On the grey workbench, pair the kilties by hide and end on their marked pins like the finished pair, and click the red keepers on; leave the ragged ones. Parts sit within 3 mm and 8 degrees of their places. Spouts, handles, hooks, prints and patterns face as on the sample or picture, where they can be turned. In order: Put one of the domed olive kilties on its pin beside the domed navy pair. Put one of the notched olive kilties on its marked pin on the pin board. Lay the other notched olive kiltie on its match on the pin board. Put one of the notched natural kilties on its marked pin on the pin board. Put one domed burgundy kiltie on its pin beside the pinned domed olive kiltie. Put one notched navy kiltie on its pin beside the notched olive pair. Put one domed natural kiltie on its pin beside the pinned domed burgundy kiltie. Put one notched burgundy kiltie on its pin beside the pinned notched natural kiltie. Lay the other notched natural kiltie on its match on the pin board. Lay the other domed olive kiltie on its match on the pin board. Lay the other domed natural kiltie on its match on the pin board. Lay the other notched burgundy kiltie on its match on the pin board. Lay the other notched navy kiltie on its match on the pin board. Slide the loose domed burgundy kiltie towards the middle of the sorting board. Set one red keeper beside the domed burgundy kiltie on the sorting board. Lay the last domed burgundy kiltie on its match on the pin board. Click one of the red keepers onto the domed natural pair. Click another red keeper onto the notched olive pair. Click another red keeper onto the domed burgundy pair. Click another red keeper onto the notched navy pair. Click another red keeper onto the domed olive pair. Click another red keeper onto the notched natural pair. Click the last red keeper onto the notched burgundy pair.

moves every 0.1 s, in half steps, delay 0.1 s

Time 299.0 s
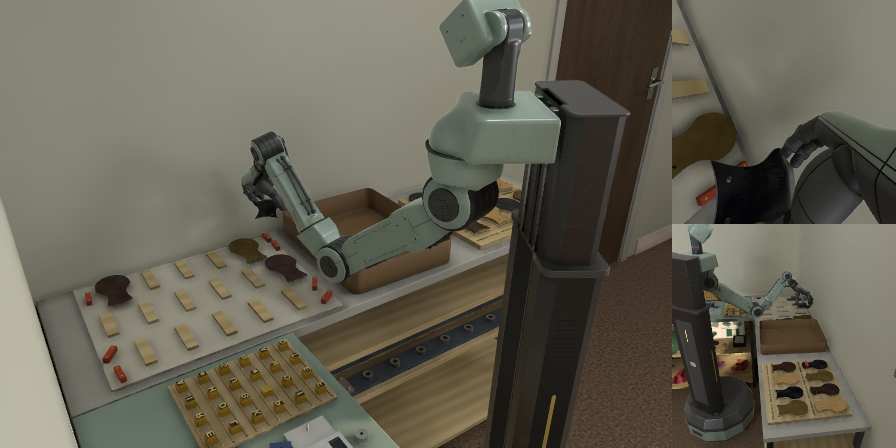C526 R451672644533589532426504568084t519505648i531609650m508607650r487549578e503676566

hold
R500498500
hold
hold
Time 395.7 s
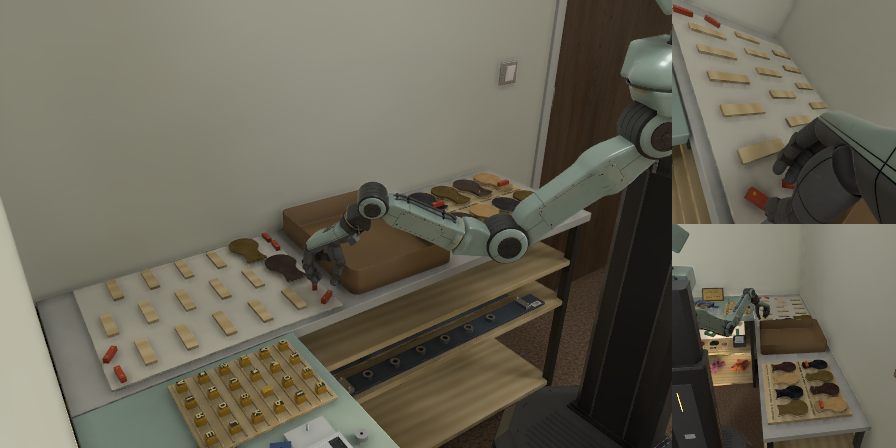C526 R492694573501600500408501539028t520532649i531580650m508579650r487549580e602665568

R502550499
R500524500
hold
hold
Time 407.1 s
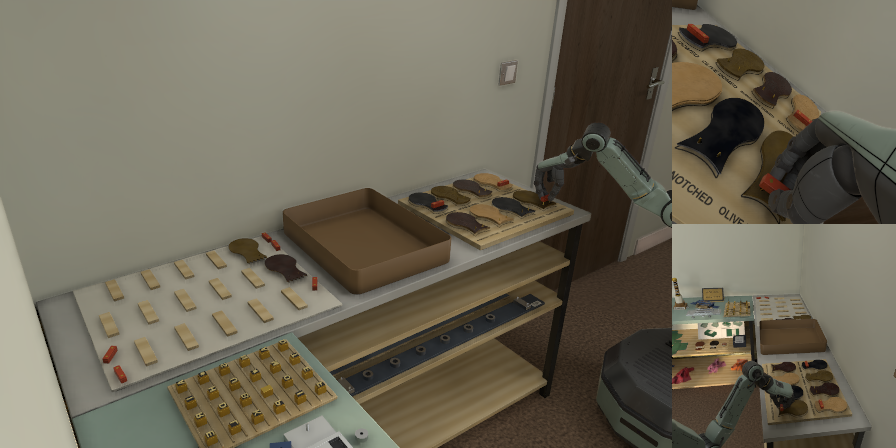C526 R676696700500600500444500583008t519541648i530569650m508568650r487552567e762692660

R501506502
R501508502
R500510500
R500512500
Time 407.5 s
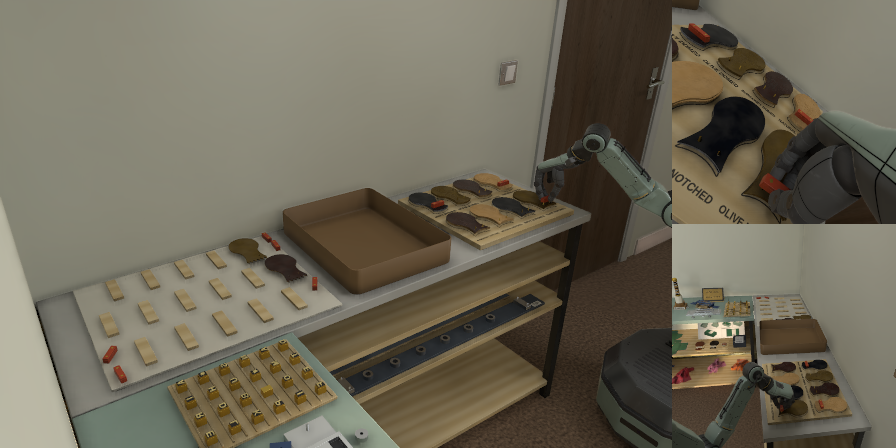C526 R677697700500600500443500582008t519541648i530569650m508568650r487552567e763692660

R500512500
R500508500
hold
hold
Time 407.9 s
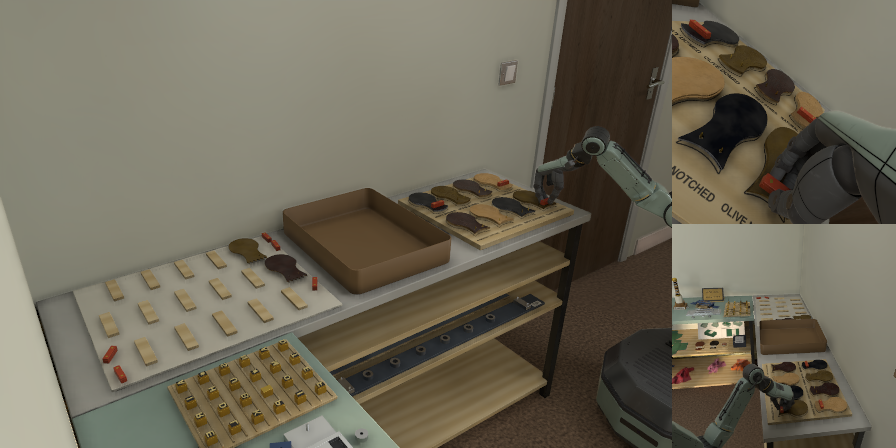C526 R676699700500600500443500582008t519541648i530569650m508568650r487552567e764692659

R500506500
R500510500
R500512500
R500514500
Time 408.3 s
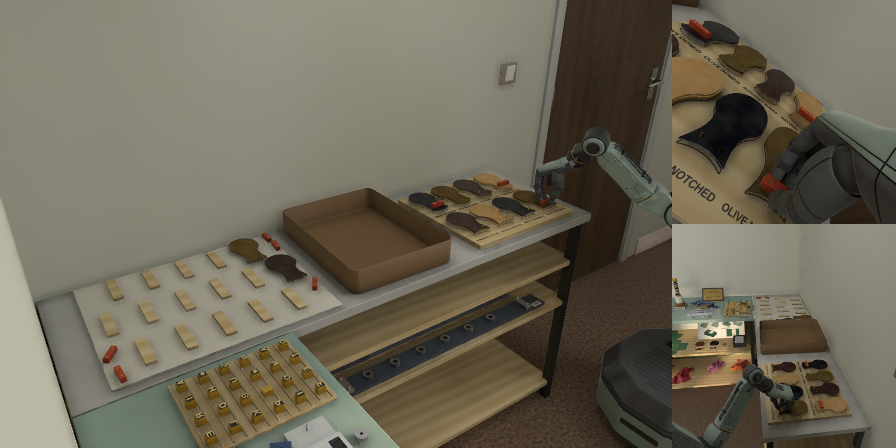C526 R677700700499600500443500582008t519541648i530568650m508568649r487552567e765693659

hold
hold
R500506500
R500500500
R500496500
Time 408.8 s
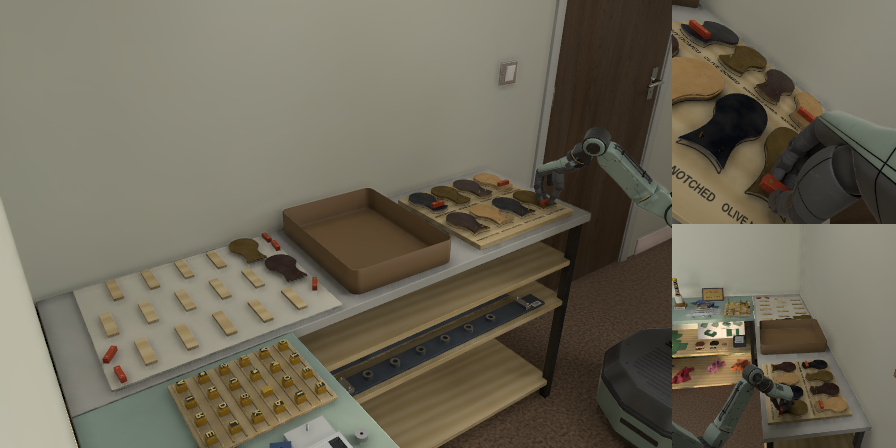C526 R676700700499600500443500582008t519541648i530568650m508568649r487552567e765693659

R500494500
hold
hold
R500500500
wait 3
Rt501512496i499494498m500494497
Rt500502500i500499500m500499500
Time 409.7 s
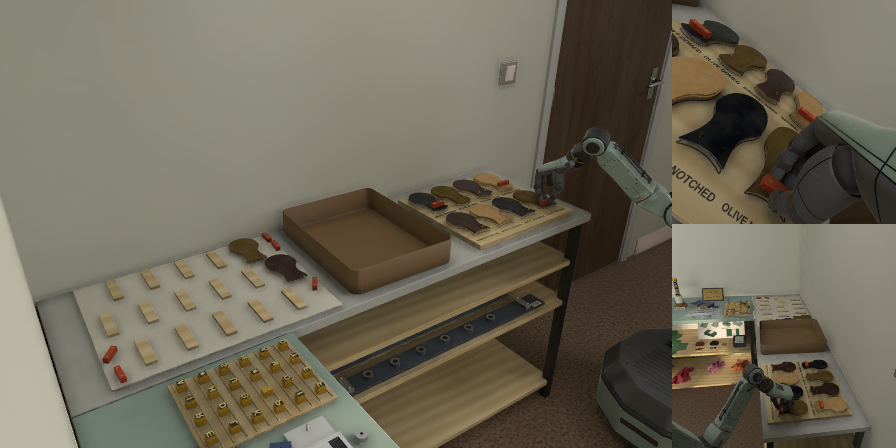C526 R676699700500600500443500582008t519541648i530568650m508568650r487552567e765693659

Rt500499500i500501500m500501500
hold
Ri500501500m500501500
Rt500500499i500501500m500501500
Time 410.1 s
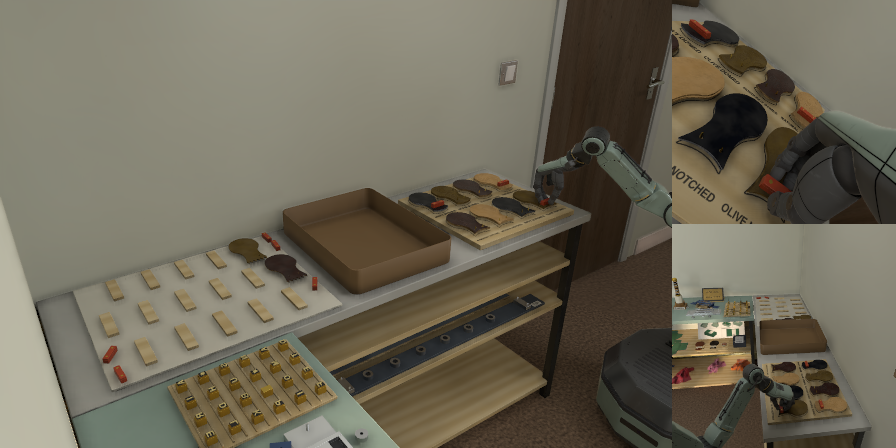C526 R676699700500600500443500582012t519538649i530570650m508569650r487552567e764692659

Rt500498500i500503500m500503500
hold
Rt500498500
Rt501500500i500502500m500503500r500498505
R500498500t500499500i500503500m500504500r500498506
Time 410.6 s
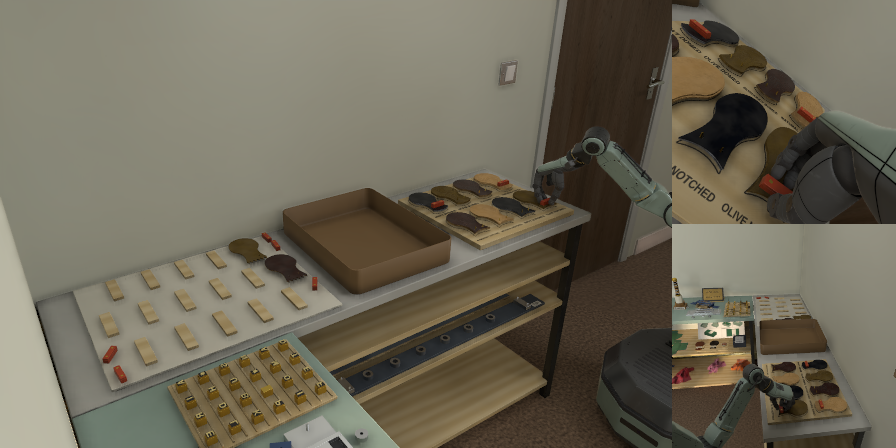C526 R676699700500600500443500582017t519537648i531573650m508572650r487552567e764693659

R500492500t500496500i500506500m500507500r500499506
R500484500m500505500r500499507
R500476500r500499506
R499462498500496500500
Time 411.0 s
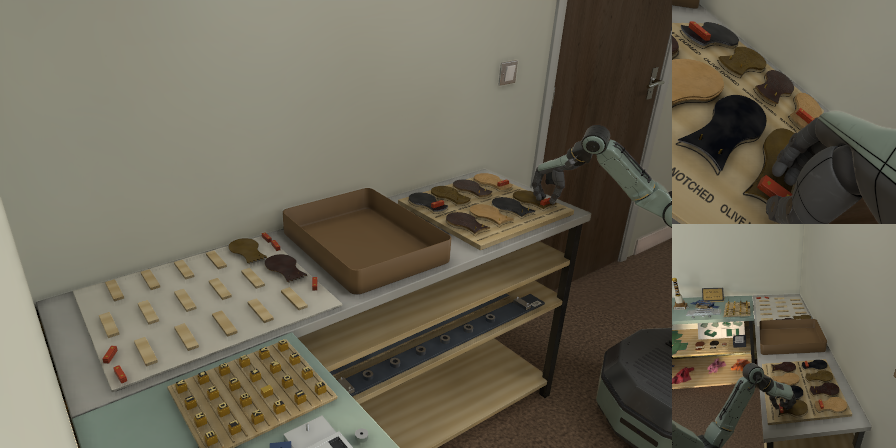C526 R677698700500600500443500582026t519534648i531578650m508579650r487550575e764692660

R495440497500488500500r500499502
R482426492500480500500
R459424483500472500500
R437434473502466499500
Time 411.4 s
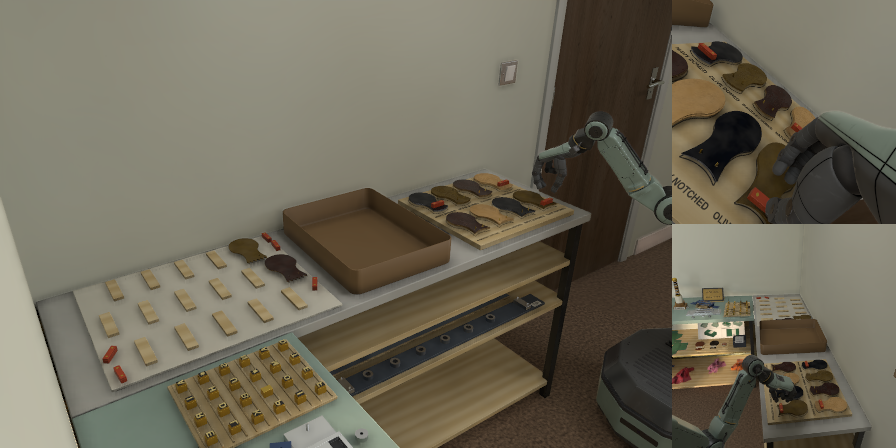C526 R675685699499600500436500577028t519533648i531579650m508580650r487548579e756689662

R422452465500464500500
R414466461500464500500
R408478461500464500500
R407488459498464501500
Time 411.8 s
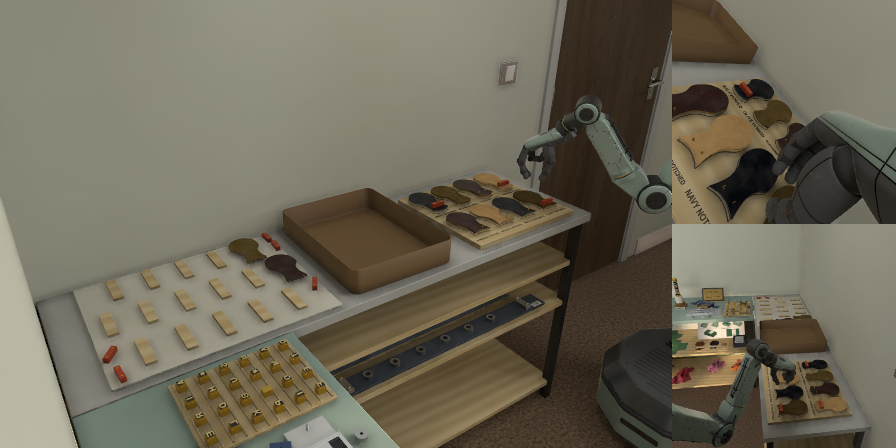C526 R661675693500600500420500560028t519533648i531579650m508580650r487548580e742680664

R407494459498464501500
R407498459500464503500
R408500458498464504500
R408500458498466504500
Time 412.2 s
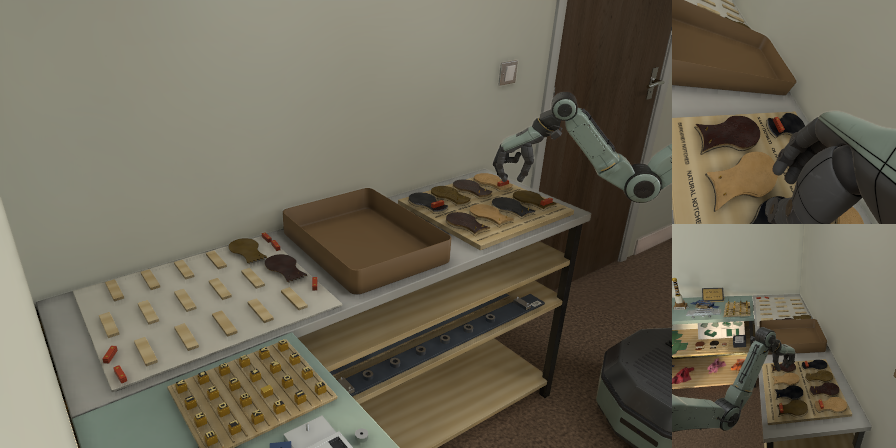C526 R640672684502600501406501535028t519533648i531579650m508580650r487548580e730670664

R407500459500466503500
R415502463500468503500
R433502471498474504500
R455502481498482504500
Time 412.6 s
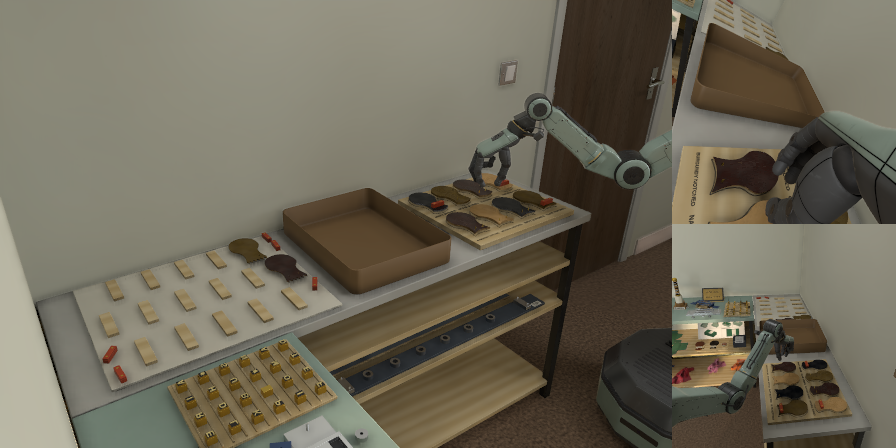C526 R620672674501600501400501509028t519533648i531579650m508580650r487548580e720658664

R479502491
hold
hold
hold
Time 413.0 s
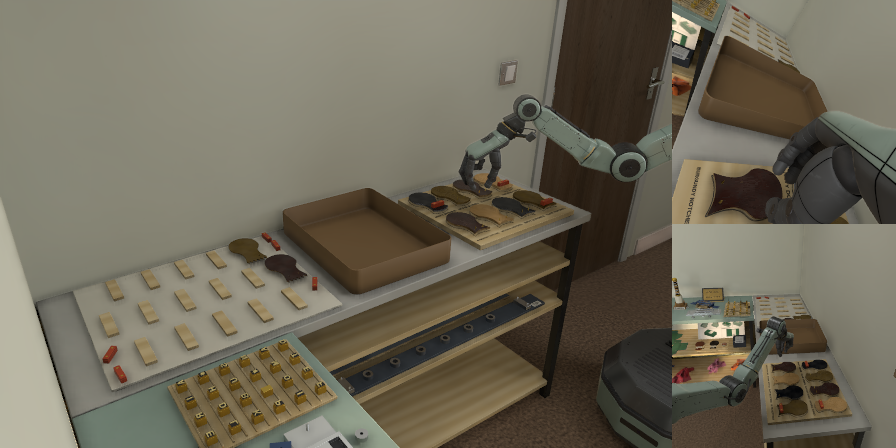C526 R611672671500600500400500498028t519533648i531579650m508580650r487548580e717654664

hold
hold
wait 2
R500502500 B501500500
B504500500
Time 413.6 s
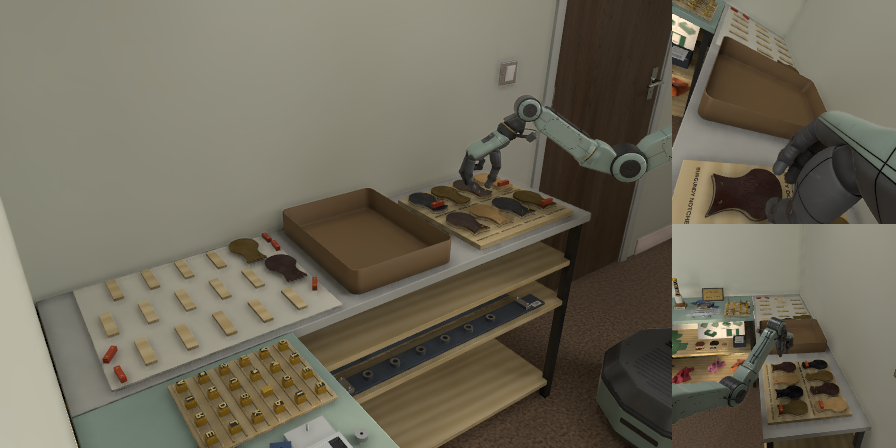C526 R611672671500600500400500498028t519533648i531579650m508580650r487548580e717654664

B510500500
B517500500
B522500501
B528500501
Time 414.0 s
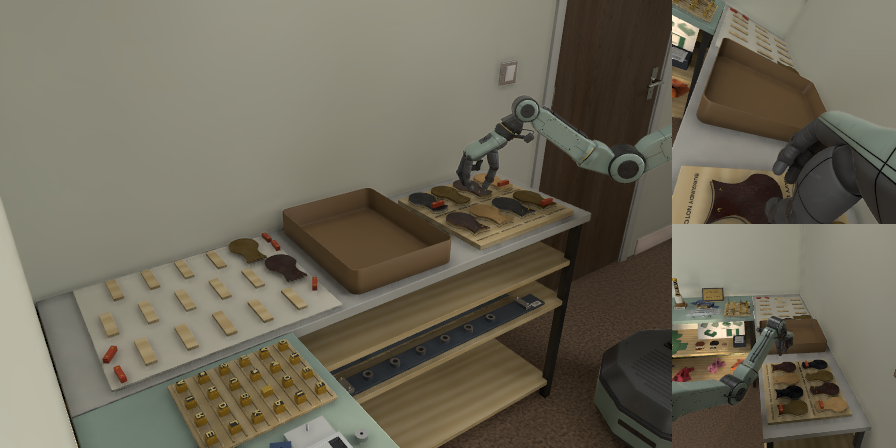C526 R608672669499600500400499498028t519533648i531579650m508580650r487548580e714655661

R500500500 B533500501
B538500500
B543500501
B547500501
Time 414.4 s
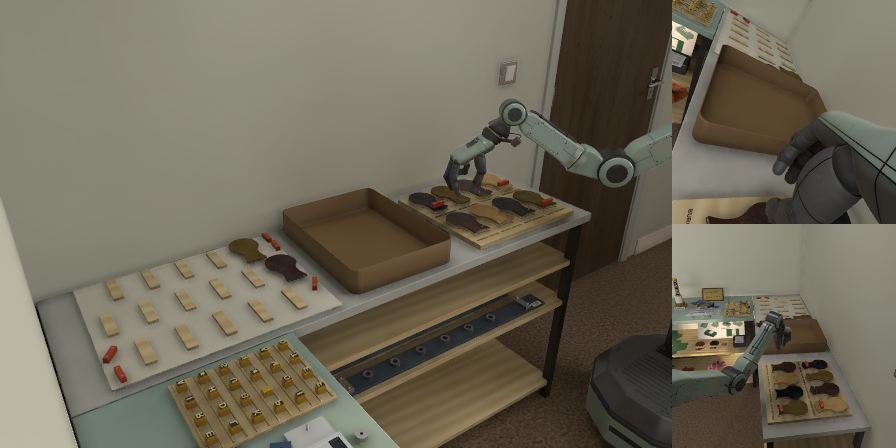C526 R596672661499600500400499498028t519533648i531579650m508580650r487548580e702655653

B551500501
B554500501
B557500501
B559500501
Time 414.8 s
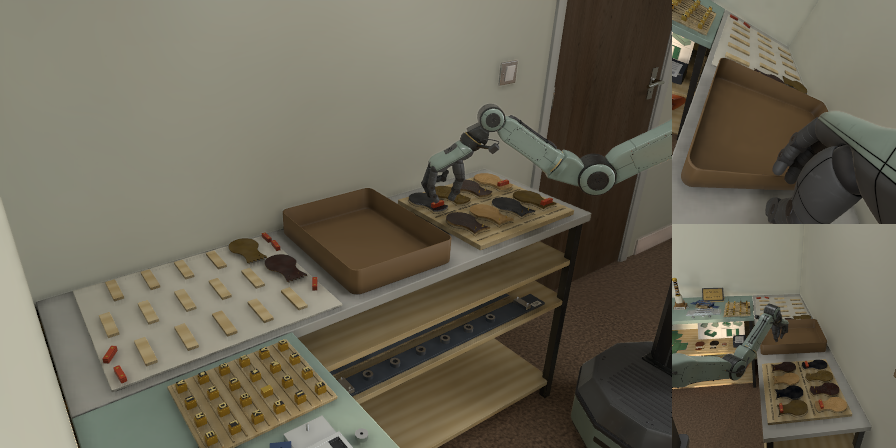C526 R577672648500600500400500498028t519533648i531579650m508580650r487548580e683655641

B561500501
B563500502
B564500502
B564500501
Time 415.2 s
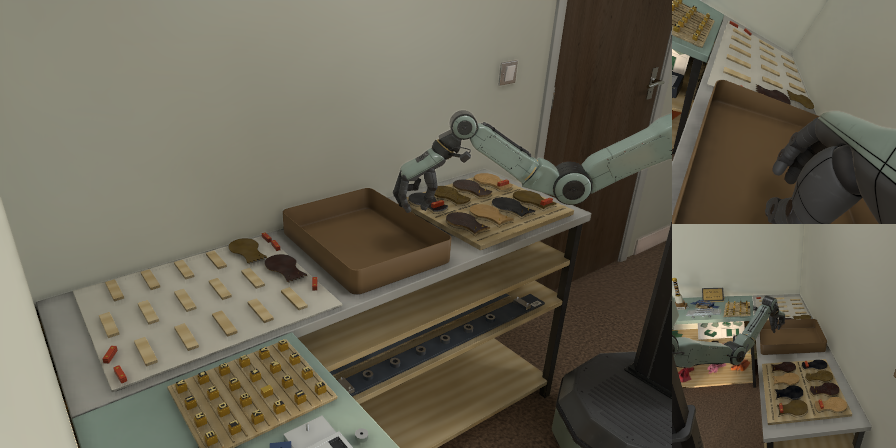C526 R554672632500600500400500497028t519533648i531579650m508580650r487548580e660655626

B563500501
B563500501
B561500501
B559500501
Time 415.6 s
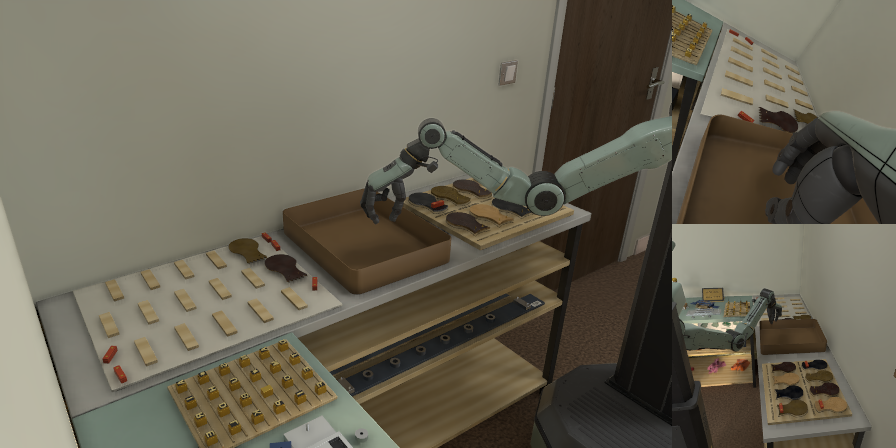C526 R530672616500600500400500497028t519533648i531579650m508580650r487548580e636655610

B556500502
B553500501
B550500501
B546500501
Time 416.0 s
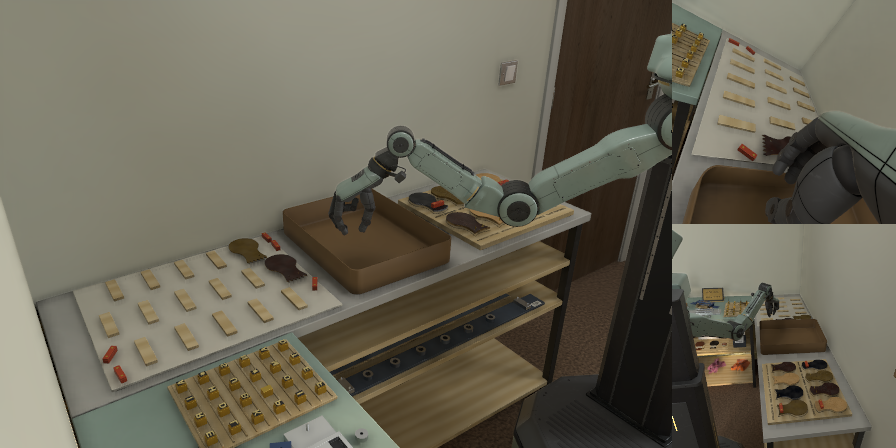C526 R511672602500600500400500497028t519533648i531579650m508580650r487548580e615655595

B541500501
B536500501
B532500501
B526500500
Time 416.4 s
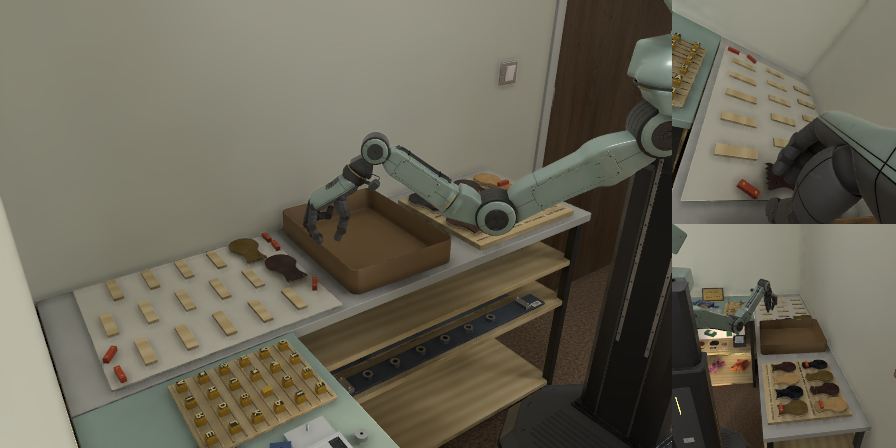C526 R493673590500600500400500496028t519533648i531579650m508580650r487548580e599655585

B520500500
B515500500
R503498503500500500500 B509500500
R501498502
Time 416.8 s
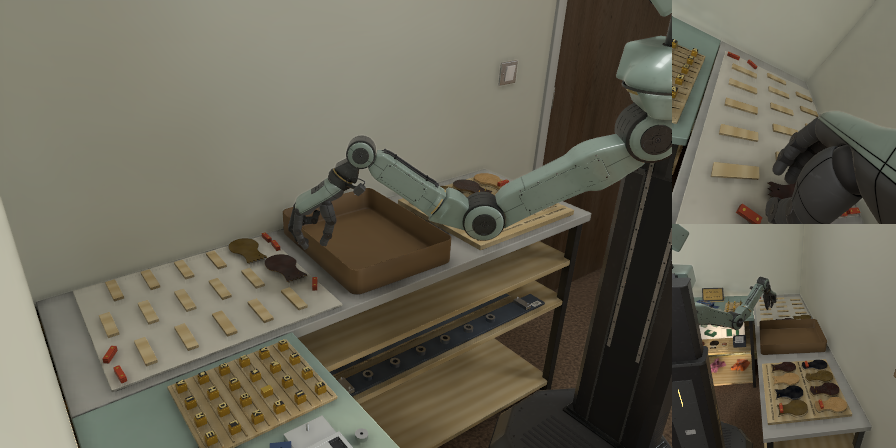C526 R485672584500600500400500496028t519533648i531579650m508580650r487548580e591654579

hold
hold
hold
hold
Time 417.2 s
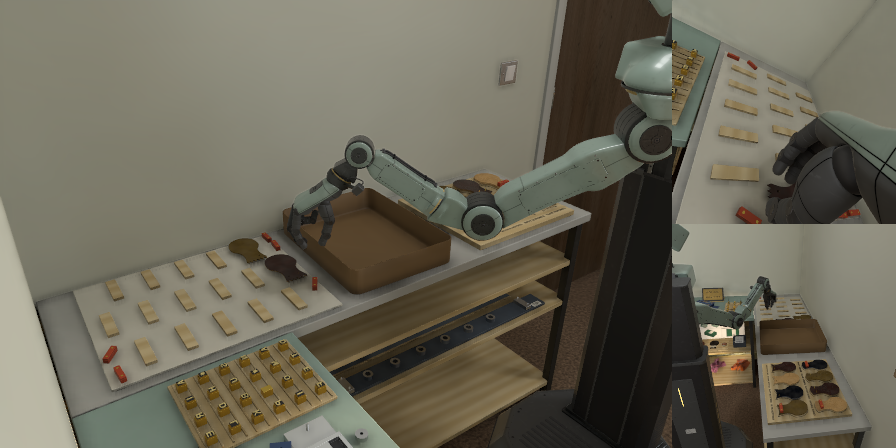C526 R485672584500600500400500496028t519533648i531579650m508580650r487548580e590654579

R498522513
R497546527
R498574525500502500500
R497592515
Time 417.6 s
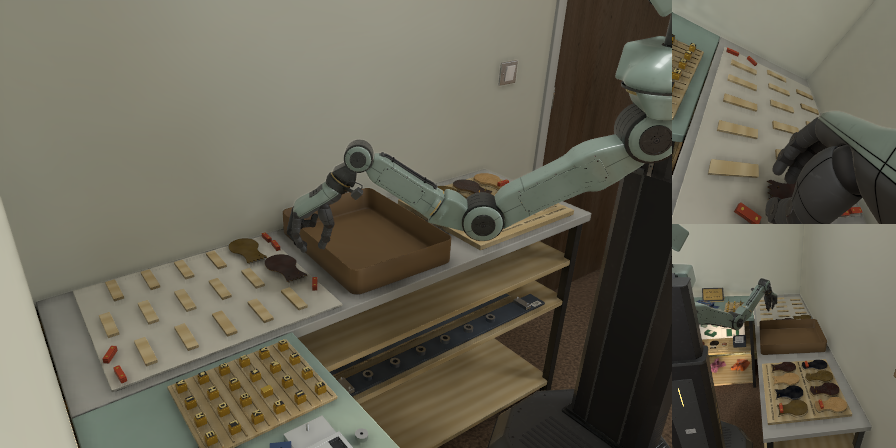C526 R484676586500600500400500496028t519533648i531579650m508580650r487548580e591655580

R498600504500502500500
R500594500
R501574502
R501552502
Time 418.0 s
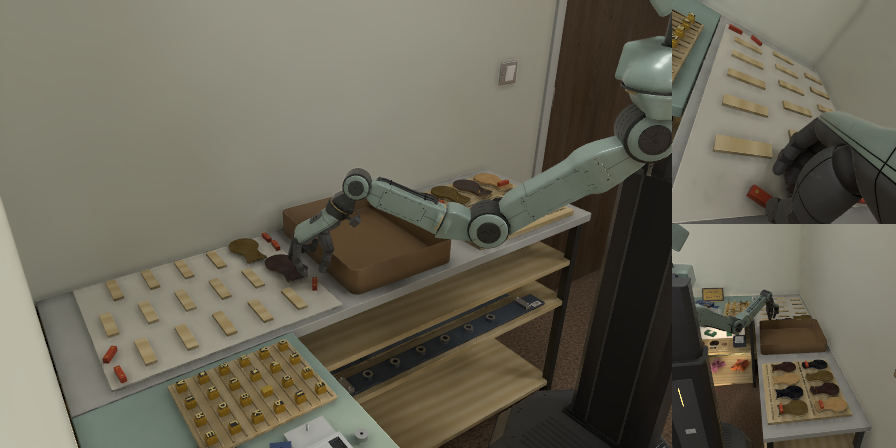C526 R484696589501600500400501498028t519533648i531579650m508580650r487548580e596661580

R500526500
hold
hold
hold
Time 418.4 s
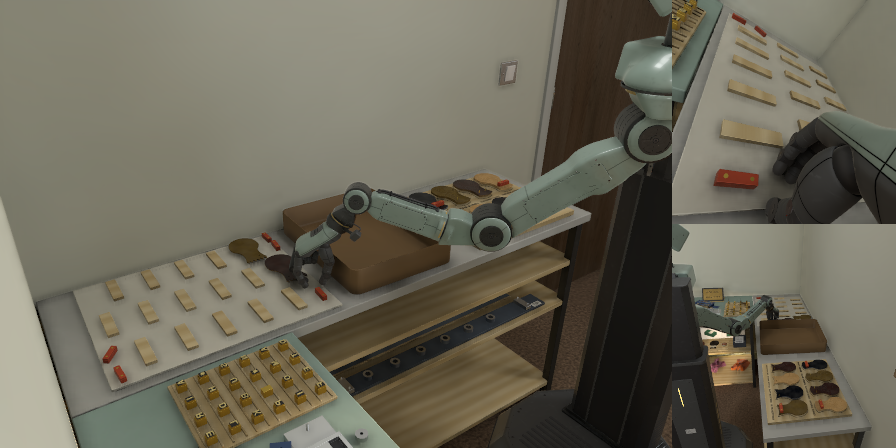C526 R484705589500600500400500498028t519533648i531579650m508580650r487548580e597663580

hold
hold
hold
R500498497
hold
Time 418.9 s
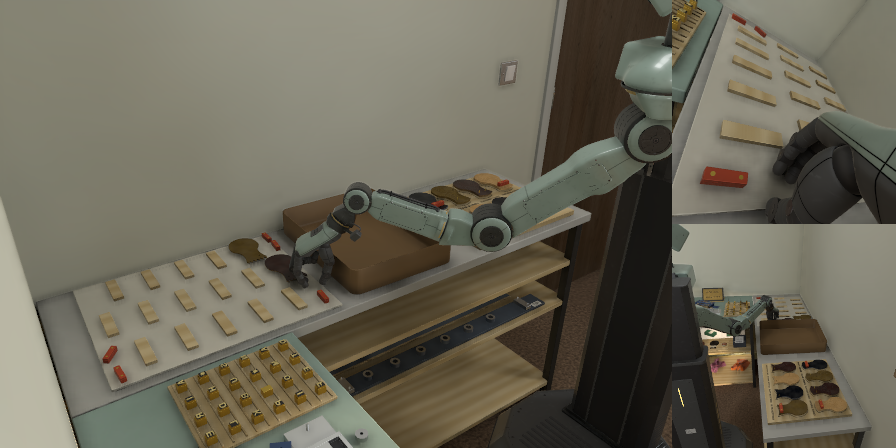C526 R484705589500600500400500498028t519533648i531579650m508580650r487548580e597663580

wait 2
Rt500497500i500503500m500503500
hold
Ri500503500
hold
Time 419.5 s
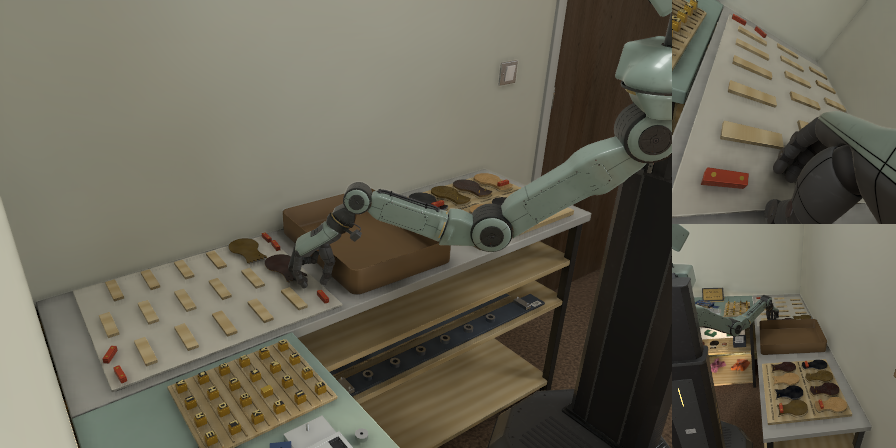C526 R484705589500600500400500498033t519530648i531582650m508582650r487548580e597663580

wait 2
R502482496
R505466488500502500500
R514472461
R523490435
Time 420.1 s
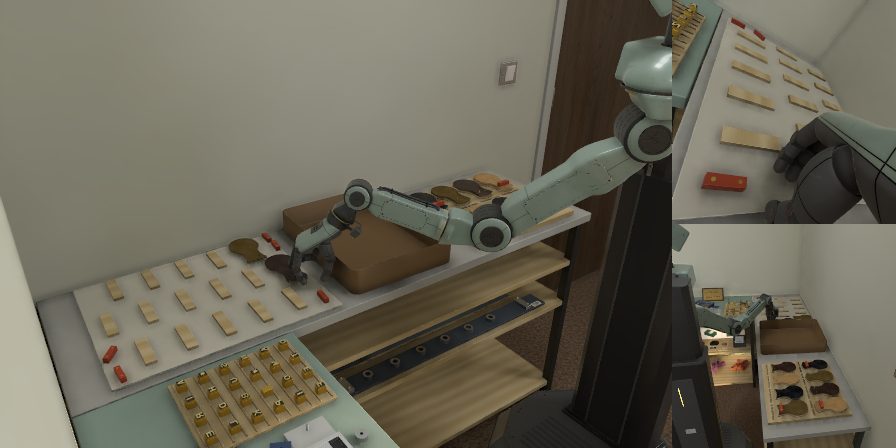C526 R484701588500600500400500498034t519530648i531583650m508583650r487548580e597663579

R524502429
R521512439500500500500
R512524468
R503530492
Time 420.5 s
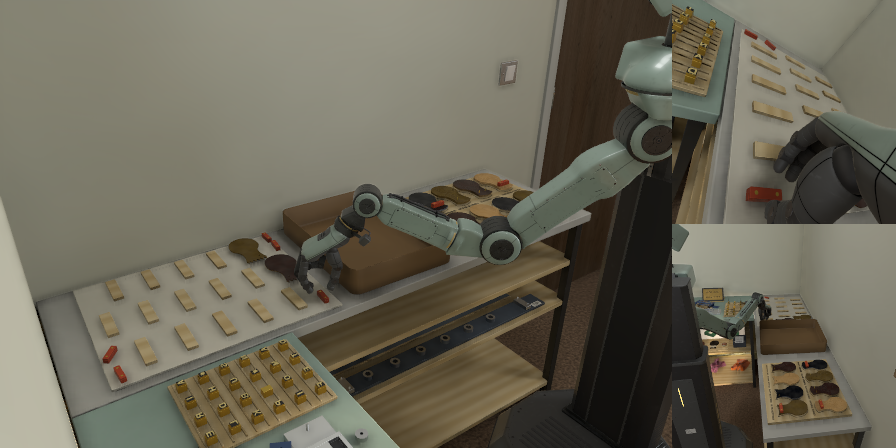C526 R489701574500600500400500499034t519530648i531583650m508583650r487548580e602669572

R500520500
hold
hold
hold
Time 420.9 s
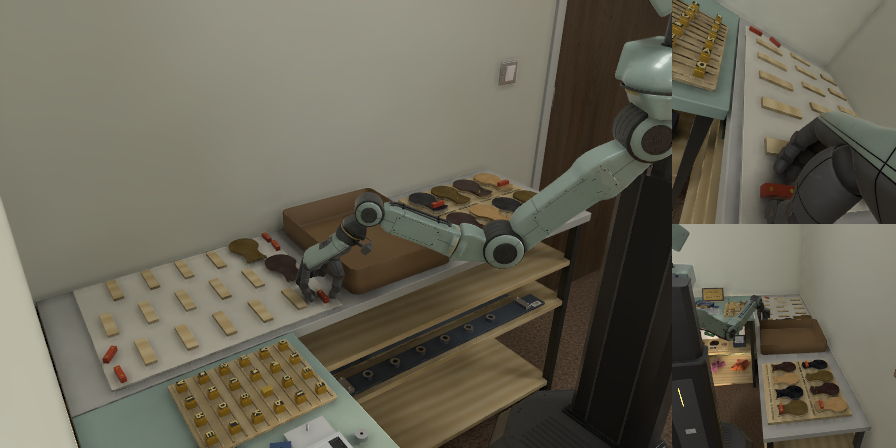C526 R490705573500600500400500499034t519530648i531583650m508583650r487548580e603670572

R502498499t501503500i500496500m500496500
Rt501504500i500495500m500495500
Rt500504501i500495500m500495500
R501500502t500503501i500495500m500495500
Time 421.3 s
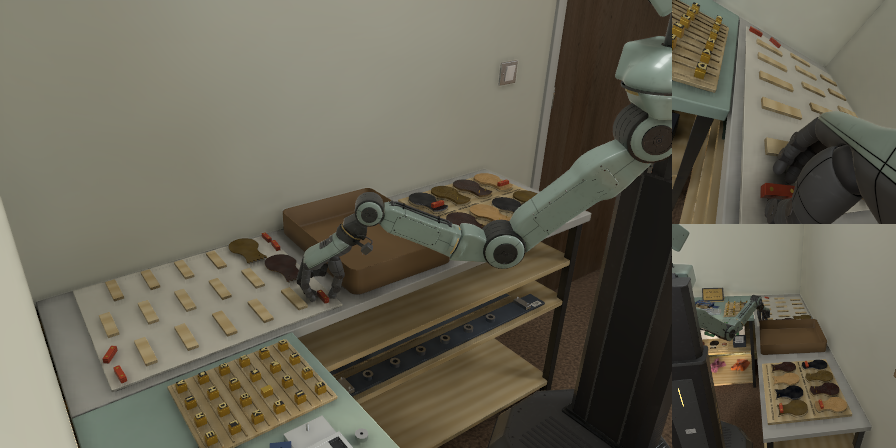C526 R490705573500600500400500499029t519532648i531580650m508579650r487548580e603670572

R500500503t500504500i500496500m500496500
R500498506t500502500i500499500m500499500
R500498506t500506498i500497499m500497499r500500499
R501500504t500501500i500499500m500499500r500501500
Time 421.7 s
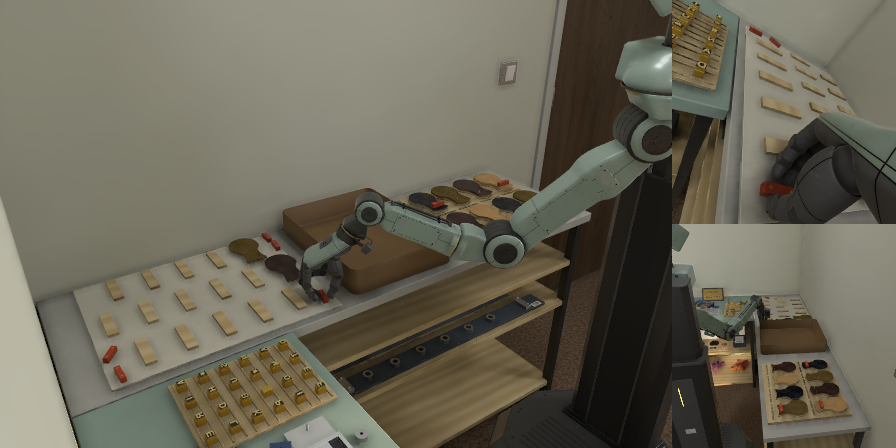C526 R490705573500600500400500499020t520536649i531575650m508575650r487548580e603670572

Rt500501500m500499500
Rt500504499i500499499m500498499r500500499
Rt500501500i500499500m500501500r500499500
Ri500500501m500501500r500500501
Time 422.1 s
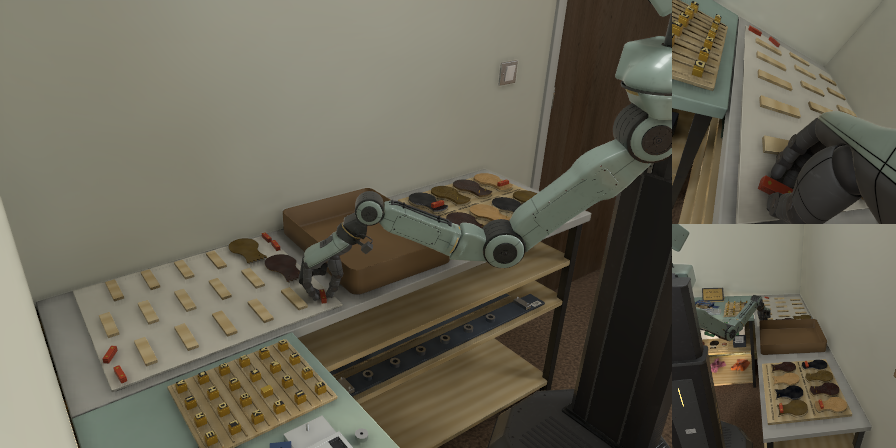C526 R490705574500600500400500499015t520539648i531573650m508573650r487549579e603670572

Ri500501501r500500501
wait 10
Rt500498500i500502500m500502500
Rt500497500i500503500m500503500
Rt500497500
hold
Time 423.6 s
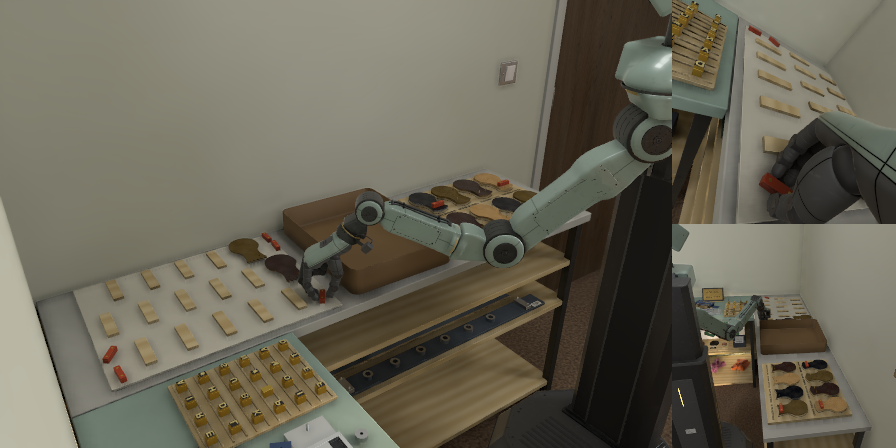C526 R490705574500600500400500499021t519537648i531576650m508576650r487548580e603670572

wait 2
Rt500502500i500497500m500498500
Rt500505500i500494500m500495500
Ri500494500
Rt500504500i500494499m500495500
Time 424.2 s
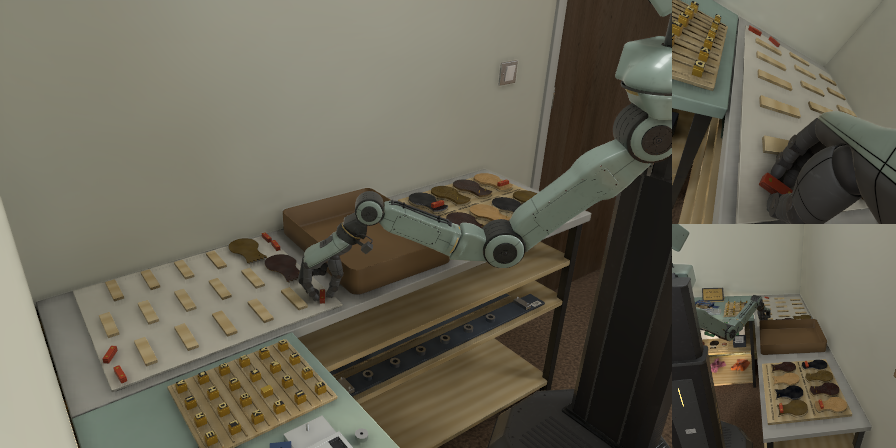C526 R490705574500600500400500499016t519539649i531572650m508573650r487548580e603670572

Rt500504500i500494499m500495500
Rt500499500i500499500m500495500
Rt501505498i499498499m500499499
R500500500t502514495i499495498m499496497r500500497
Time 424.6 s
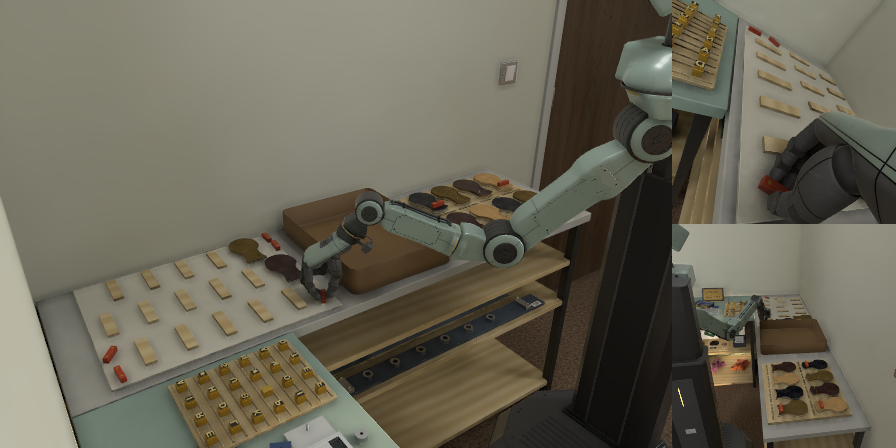C526 R490705574500600500400500499012t519539649i531569650m508569650r487548580e603670572

Rt502522493i498491497m499493496r500500496
Rt502521493i498490496m499491496
Ri498489496r500500497
Rr500500497
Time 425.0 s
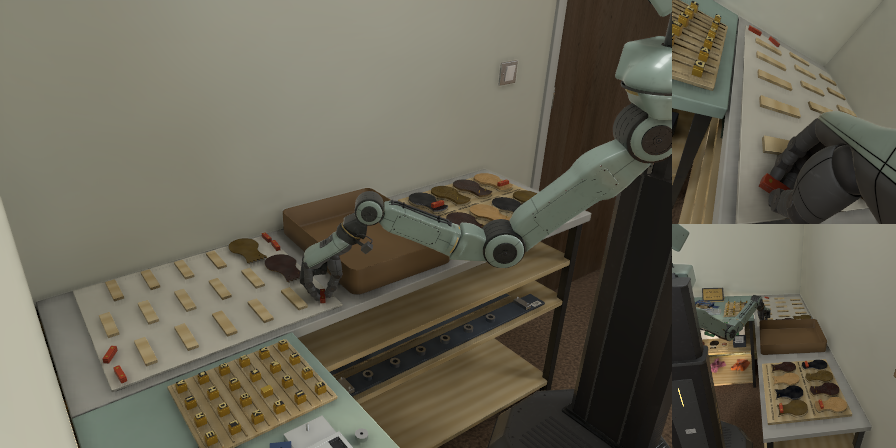C526 R490705574500600500400500499008t520542648i530569650m508570649r487548576e603670572

Rr500500497
Rr500501497
Rr500501497
R500498500
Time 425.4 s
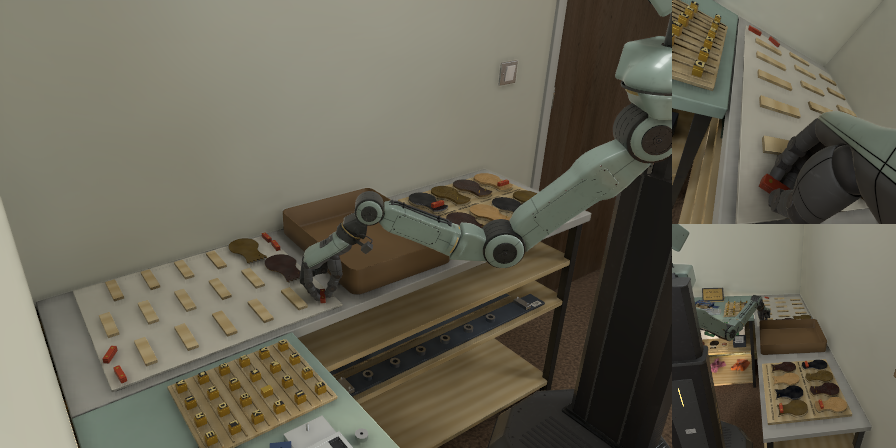C526 R490705574500600500400500499008t519542648i531569650m508570649r487549572e603670572

R500494500r500501497
R500482500
R500458500
R503434503500504500500t502519494r500501498
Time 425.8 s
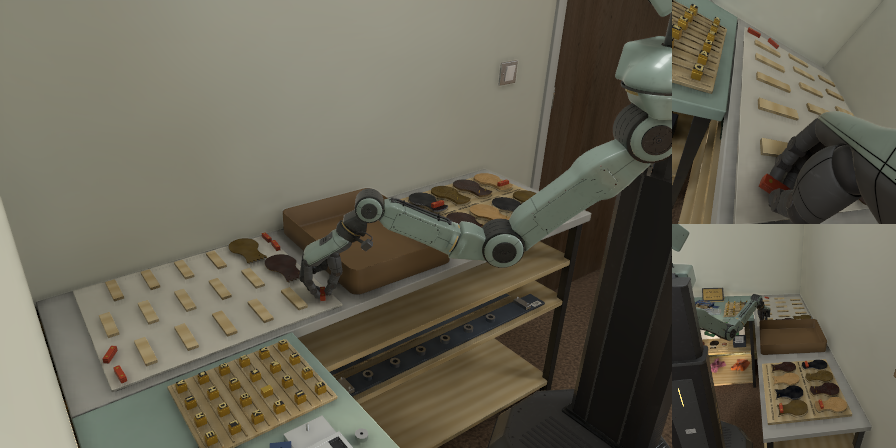C526 R490703574500600500400500499008t519542648i531569650m508570649r487550569e602670572

R512416514500508500500
R522408523500512500500
R537416540500514500500
R550432555500514497500
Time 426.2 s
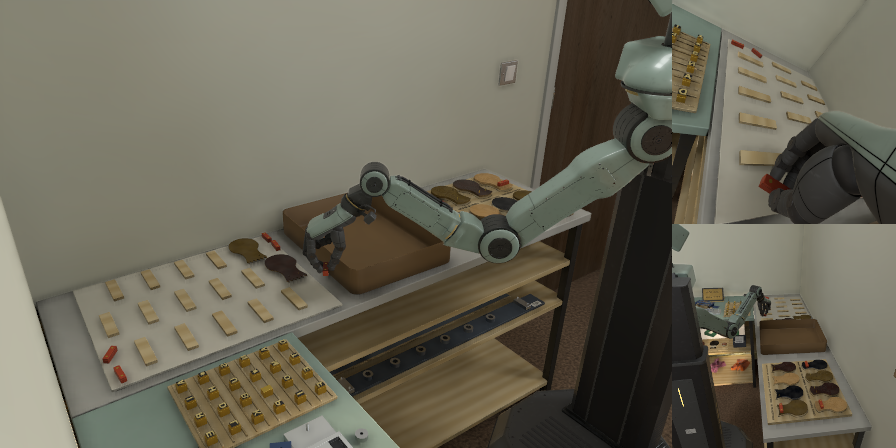C526 R492686577499600500400499504008t519542648i531569650m508570649r487551567e600667573

R559450565500514497500
R564464574500514497500
R568478576500514497500
R570486577502514499500
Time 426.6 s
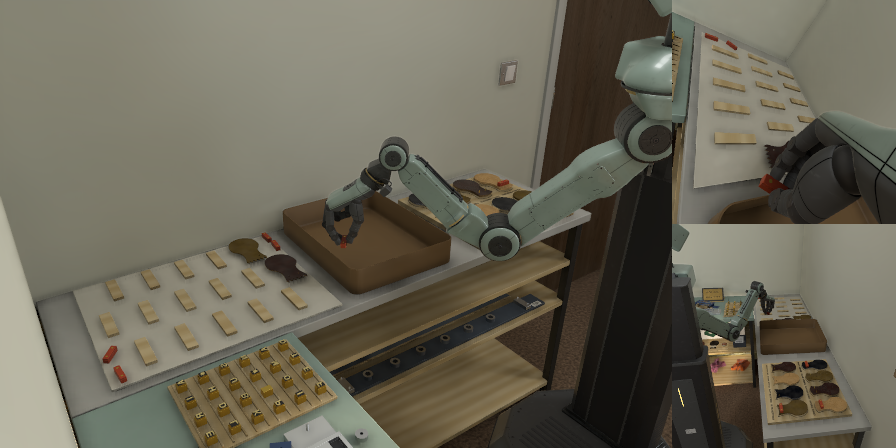C526 R506673593499600500401499516008t519542648i531569650m508570649r487551567e603669579

R571496579500514497500
R571500579500514497500
R571502579500514497500
R572502578499514498500
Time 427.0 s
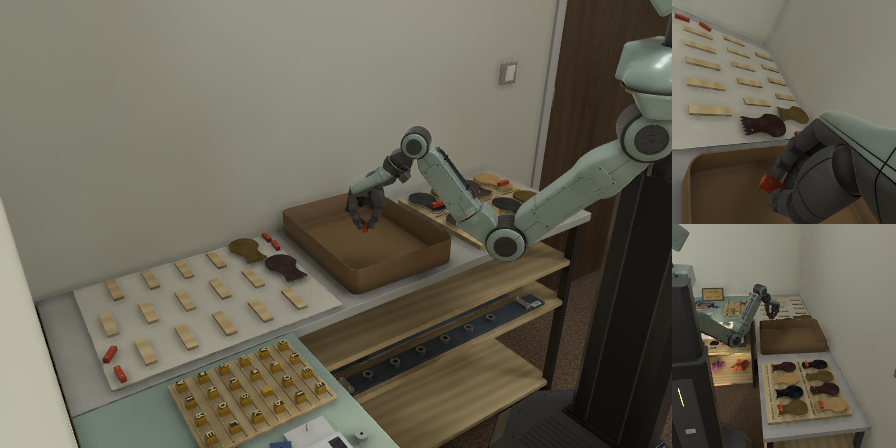C526 R520672608499600500403499526008t519542648i531569650m508570649r487551567e610674586

R572500578500514500500
R571500579502514499500
R571500579500514497500
R570502577500514497500t501519493
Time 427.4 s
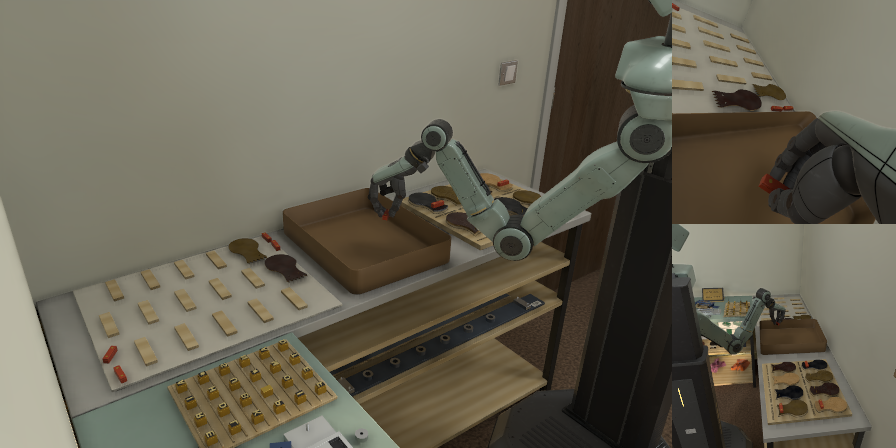C526 R538672628499600500407499537008t519542648i531569650m508570649r487551567e618678594

R570502577502514499500
R570500577502514499500
R571500576500512497500
R570500575499512498500
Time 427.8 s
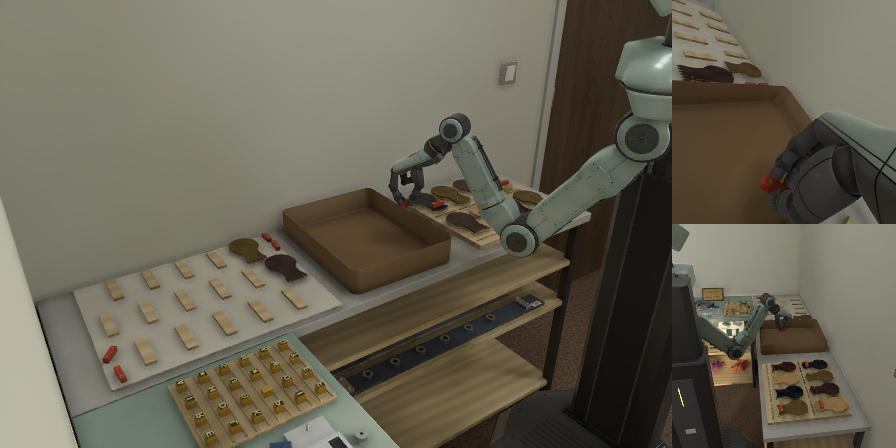C526 R551672643499600500411499546008t519542648i531569650m508570649r487551567e626680601

R570500577500514500500
R570500577502514499500
R570500577502514499500
R568498576502514499500
